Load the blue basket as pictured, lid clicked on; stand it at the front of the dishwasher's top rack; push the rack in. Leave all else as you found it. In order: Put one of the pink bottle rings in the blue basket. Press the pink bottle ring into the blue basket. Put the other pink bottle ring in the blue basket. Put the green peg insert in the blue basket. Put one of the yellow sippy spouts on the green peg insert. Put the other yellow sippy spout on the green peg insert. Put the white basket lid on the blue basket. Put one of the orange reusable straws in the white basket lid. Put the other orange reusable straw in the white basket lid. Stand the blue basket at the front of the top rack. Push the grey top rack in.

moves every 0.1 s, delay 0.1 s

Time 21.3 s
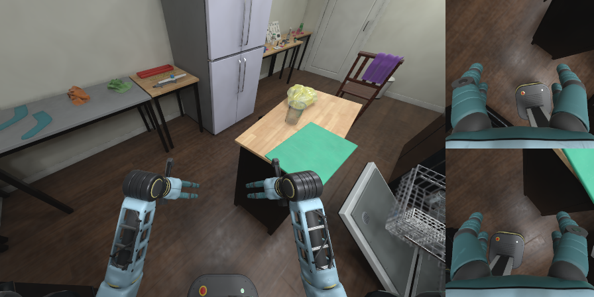C547 R542632321489589544599505515112t519434631i519566631m481566631r481434631e563622229 L460631320510589544599495487112t519566631i519434631m481434631r481566631e444622229 E500547

B558546522
B559547522
B559547523
B559547523
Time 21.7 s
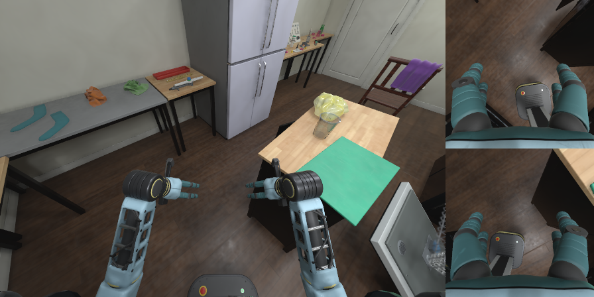C547 R542632320489589544599505515112t519434631i519566631m481566631r481434631e563622228 L460631320510589544599495487112t519566631i519434631m481434631r481566631e444622229 E500547

B559547523
B559546522
B557545522
B555544522
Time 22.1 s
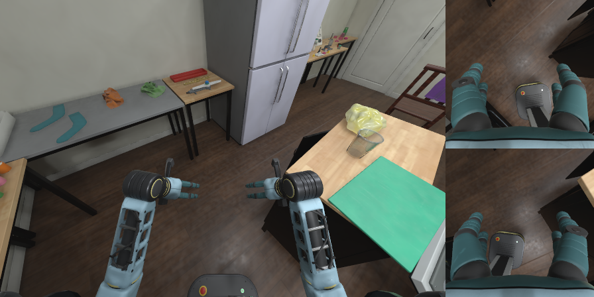C547 R542632320489589544599505515112t519434631i519566631m481566631r481434631e564622228 L461632320511589544599495487112t519566631i519434631m481434631r481566631e444622229 E500547

B553543521
B551541520
B549538518
B546536517
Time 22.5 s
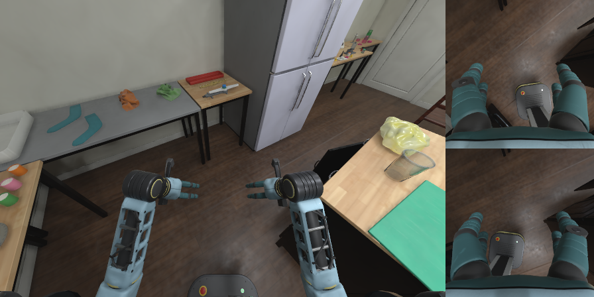C547 R542632320489589544599505515112t519434631i519566631m481566631r481434631e563622228 L461632319511589544599495487112t519566631i519434631m481434631r481566631e444622229 E500547

B542533516
B538530515
B534527513
B530524512
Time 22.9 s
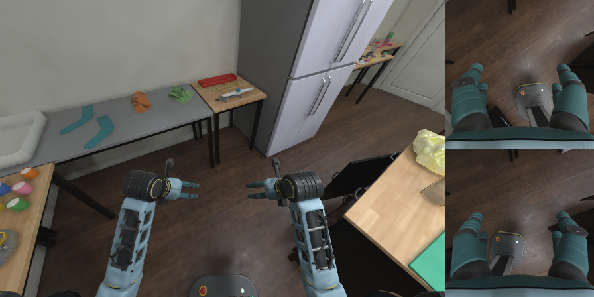C548 R542632320489589543599505515112t519434631i519566631m481566631r481434631e563622229 L461632319511589544599495487112t519566631i519434631m481434631r481566631e443622229 E500547

B526520510
B521516508
B516512506
B512509504
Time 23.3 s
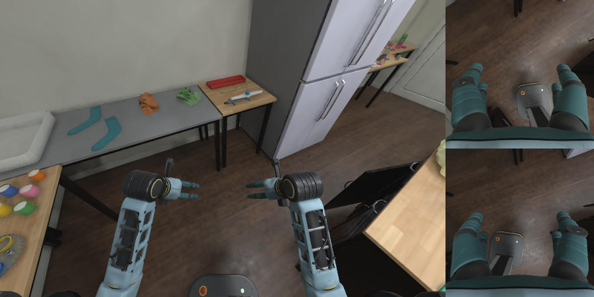C548 R542632320489589543599505515112t519434631i519566631m481566631r481434631e562622230 L461632319511589544599495487112t519566631i519434631m481434631r481566631e443622230 E500547

B507505502
hold
B504501497
B509502493
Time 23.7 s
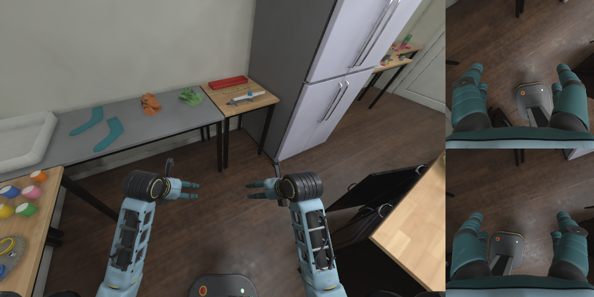C547 R542632320489589544599505515112t519434631i519566631m481566631r481434631e561622231 L461632319511589544599495487112t519566631i519434631m481434631r481566631e442622231 E500547

B514504488
B519505484
B524507480
B529508477
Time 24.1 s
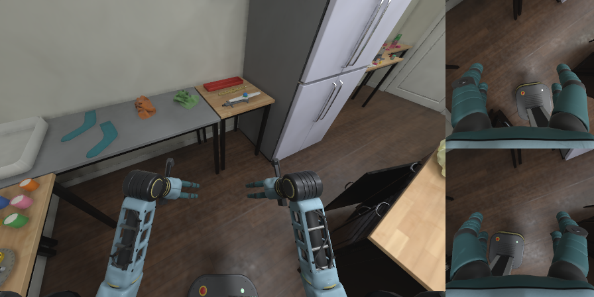C547 R542632321489589544599505515112t519434631i519566631m481566631r481434631e561622232 L460631320510589544599495487112t519566631i519434631m481434631r481566631e442622230 E500547

B534509473
B539510469
B542511466
B546512462
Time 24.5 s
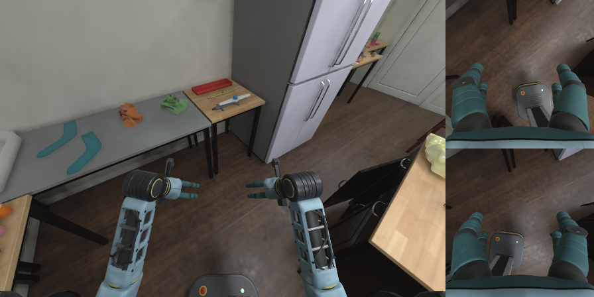C547 R542632321489589544599505515112t519434631i519566631m481566631r481434631e561622231 L460631320510589544599495487112t519566631i519434631m481434631r481566631e442622229 E500547

B550512459
B554513457
B557514455
B560515452
